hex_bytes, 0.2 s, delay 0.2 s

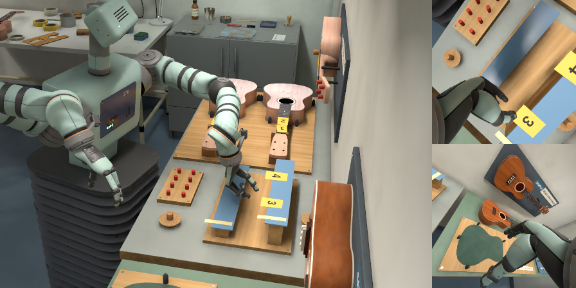R -239 648 930, 0 100 0, 76 0 -65, 81, tips 13 -10 103, 18 89 104, 3 90 105. L 114 831 1203, 77 61 -19, 59 -79 -15, 12, tips 13 -22 104, 13 -57 105, 5 -37 63. Base. Camera 934, 1 49 87, 100 -2 0

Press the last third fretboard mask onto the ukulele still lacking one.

8008008008008008000008008008008008008008008008007F97F68187F68207FED94800800800800800800800800800800800800
